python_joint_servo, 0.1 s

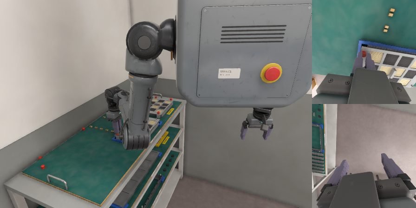R joints 74 51 -120 131 -57 -46 161, 283 -219 101, 20 0 -98, 1 -100 0, 94. L joints -2 8 20 100 37 -103 13, 366 461 75, 0 0 -100, 94 -35 0, 12. Torso joints 536. Base. Camera -570 177 656, 91 7 -41, 6 -100 -3
right.servo_j([1.287, 0.885, -2.093, 2.281, -0.998, -0.796, 2.802])
right.gripper.move(0.094)
left.servo_j([-0.040, 0.134, 0.355, 1.750, 0.647, -1.804, 0.224])
left.gripper.move(0.012)
torso.move(0.536)
base.move(0.000, 0.000, 0.000)

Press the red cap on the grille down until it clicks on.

left.gripper.move(0.000)
